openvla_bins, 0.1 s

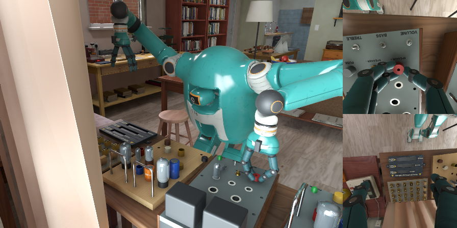R -220 -218 1113, -1 93 36, 75 24 -61, 126, tips 0 -75 146, 12 74 147, -12 74 147. L 260 188 746, -2 93 36, 75 25 -62, 10, tips 0 14 144, 12 -16 147, -12 -9 145. Base. Camera 520, 1 -93 -36

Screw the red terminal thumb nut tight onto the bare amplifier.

128 128 128 128 128 128 255 128 128 128 128 128 128 128 128 128 128 128 128 128 128 128 0 128 128 128 128 129 128 128 128 128 128 128 128
